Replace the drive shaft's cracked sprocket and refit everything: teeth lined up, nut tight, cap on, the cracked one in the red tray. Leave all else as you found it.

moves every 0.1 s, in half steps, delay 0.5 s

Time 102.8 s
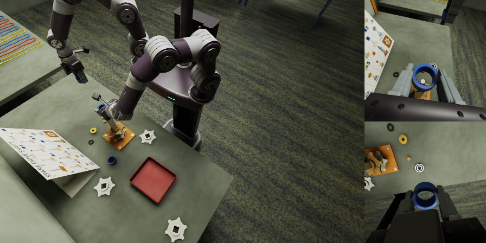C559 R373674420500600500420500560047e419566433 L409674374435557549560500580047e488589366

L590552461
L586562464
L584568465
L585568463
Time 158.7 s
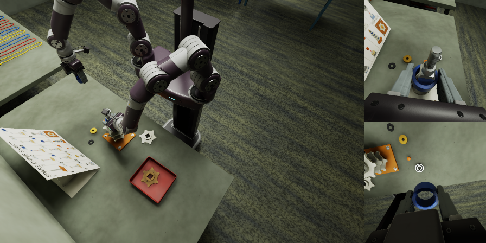C559 R373673420500600500420500560047e420566433 L409701375435557550560499580047e481611362

hold
L502500501
hold
hold
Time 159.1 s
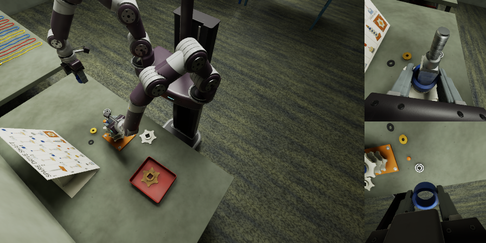C559 R373673420500600500420500560047e420566433 L409707375435557550560499580047e480615362

L504500502500500500516
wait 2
L503496499
L506492497
L512486495
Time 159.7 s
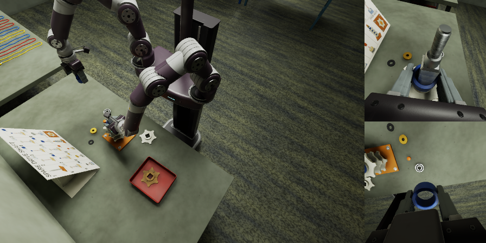C559 R373673420500600500420500560047e420566433 L409707374434557549560500580047e479616362

L524480485500500500504
L540474471
L556476462500502500506
L566482460500504500500
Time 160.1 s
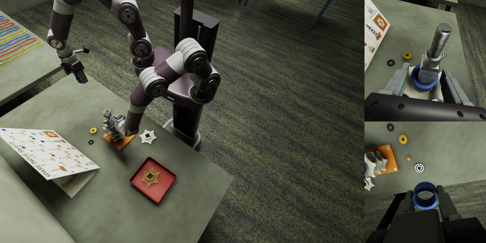C559 R373673420500600500420500560047e420566433 L409708375434557549560499580063e480616362

L574504471500512500500
L579536492500522500500
L579562508500530500500
L578572514500534500500
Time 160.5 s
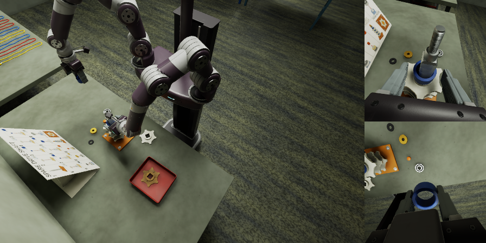C559 R373674420500600500420500560047e420566433 L413704371434557549560500580067e483612360

L578572516500536500500
L579572517500536500500
L578568516498532499500
L570562512498528499500
